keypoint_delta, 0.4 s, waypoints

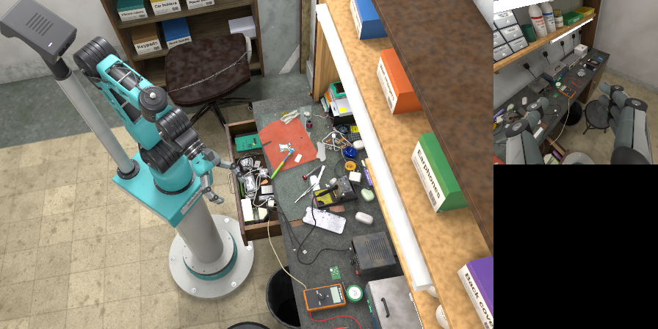R -151 986 518, 59 51 -62, -69 -6 -72, 71, tips 0 -47 122, 19 39 123, 0 39 123, -19 39 123. Camera 1135, -9 85 51, 99 10 0

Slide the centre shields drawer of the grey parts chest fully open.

R578527480507493539569494547t500514500i500491500m500491500r500491500
